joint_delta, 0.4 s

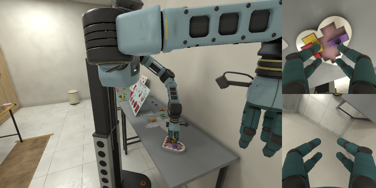R joints 116 67 -112 78 -81 94 124, 501 -461 439, 1 0 -100, 42 91 1, 34, tips 19 -25 131, 19 25 131, -19 25 131, -19 -24 131. L joints 55 12 -106 80 -123 64 -2, 362 2 60, 0 0 -100, 13 -99 0, 34, tips 18 25 131, 19 -25 131, -19 -24 131, -19 24 131. Torso joints 920. Base. Camera 317 -732 615, -21 92 -32, 97 22 0

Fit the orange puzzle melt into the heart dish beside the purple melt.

R500501500499500500499501t500500500i500500500m500500500r500500500 L493737499703442487663501t500501500i500500500m500500500r500500500 B500500500
